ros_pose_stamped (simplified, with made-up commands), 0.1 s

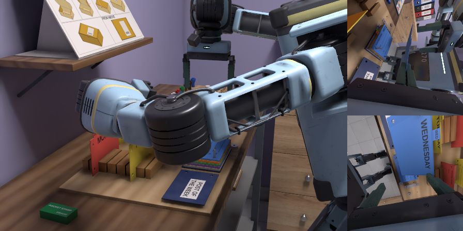R 335 10 1090, 0 0 -100, 100 0 0, 110. L 399 156 1056, -59 -76 -28, -43 0 90, 1. Base. Camera 73 1080 1357, 31 -90 -31, -95 -32 0
right_pose: {position: {x: 0.3355, y: 0.0096, z: 1.0900}, orientation: {x: -0.707, y: -0.707, z: 0.000, w: 0.002}}
right_gripper: {position: 0.1100}
left_pose: {position: {x: 0.3989, y: 0.1562, z: 1.0565}, orientation: {x: 0.701, y: -0.387, z: -0.094, w: 0.592}}
left_gripper: {position: 0.0015}
base: {forward: 0.0000, left: 0.0000, turn_left: 0.000}

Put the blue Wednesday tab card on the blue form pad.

right_pose: {position: {x: 0.3357, y: 0.0097, z: 1.0900}, orientation: {x: -0.707, y: -0.707, z: 0.000, w: 0.002}}
left_pose: {position: {x: 0.3868, y: 0.1110, z: 1.0543}, orientation: {x: 0.690, y: -0.340, z: -0.147, w: 0.622}}
left_gripper: {position: 0.0003}
